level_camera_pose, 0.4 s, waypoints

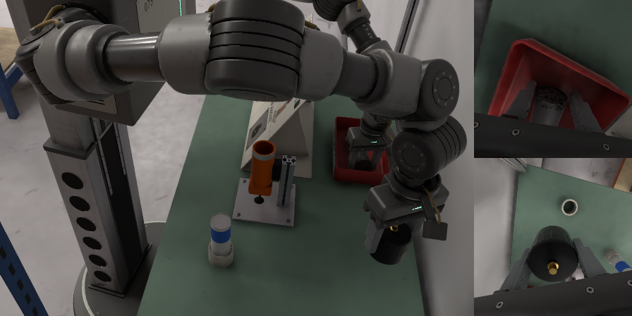R 266 631 468, 0 100 0, -95 0 -32, 59. L 361 899 911, 0 100 1, -99 0 -11, 51. Base. Camera 1704, 2 70 72, 100 -2 0
R566658367500600500405500468059 L590725478500600501401500489051 B500500500

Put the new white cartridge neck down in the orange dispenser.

R566658367500600500405500468049 L587685473502600494401501487056
